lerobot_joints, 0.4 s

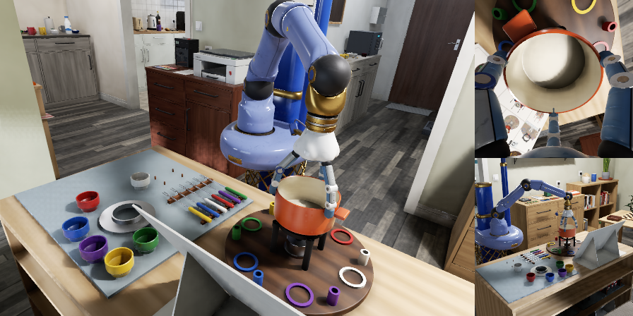R joints -45 41 3 71 -2 68 -72, 446 410 185, 0 0 -100, -51 86 0, 133, tips 0 -75 148, 65 37 148, -63 36 149. Torso joints 462. Base. Camera 997 620 531, -72 -54 -44, -62 79 6
{"j1.pos": -44.7, "j2.pos": 40.9, "j3.pos": 3.4, "j4.pos": 70.9, "j5.pos": -2.3, "j6.pos": 68.1, "j7.pos": -72.4, "grip.pos": 93, "thumb_x.pos": 0.0, "thumb_y.pos": -75.3, "thumb_z.pos": 147.8, "index_x.pos": 64.5, "index_y.pos": 37.2, "index_z.pos": 148.2, "middle_x.pos": -63.4, "middle_y.pos": 36.1, "middle_z.pos": 148.6, "t1.pos": 461.7, "forward.pos": 0.0, "left.pos": 0.0, "turn_left.pos": 0.0}

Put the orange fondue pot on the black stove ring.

{"j1.pos": -44.5, "j2.pos": 41.7, "j3.pos": 3.6, "j4.pos": 71.9, "j5.pos": -2.4, "j6.pos": 66.7, "j7.pos": -72.6, "grip.pos": 83, "thumb_x.pos": 0.0, "thumb_y.pos": -48.1, "thumb_z.pos": 151.2, "index_x.pos": 30.7, "index_y.pos": 13.5, "index_z.pos": 150.3, "middle_x.pos": -29.9, "middle_y.pos": 14.9, "middle_z.pos": 150.6, "t1.pos": 461.9, "forward.pos": 0.0, "left.pos": 0.0, "turn_left.pos": 0.0}
